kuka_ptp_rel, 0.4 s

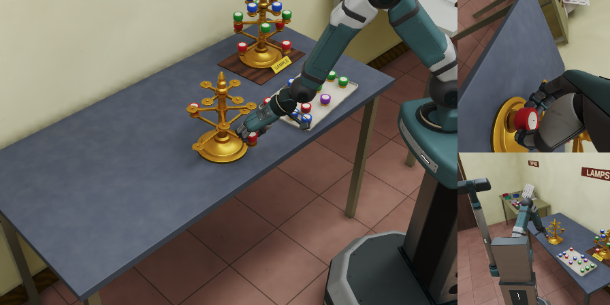R joints 23 33 125 -23 -40, 542 -212 112, 8 -45 -89, 99 14 1, 30, tips 16 24 124, 24 69 125, 6 69 125. Torso joints 630. Base. Camera 939 1097 1240, -18 -73 -66, -97 24 0

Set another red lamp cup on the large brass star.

PTP_REL {A1 -0.02, A2 0.44, A3 -0.04, A4 -0.41, A5 0.01}
GRIP(15.5)
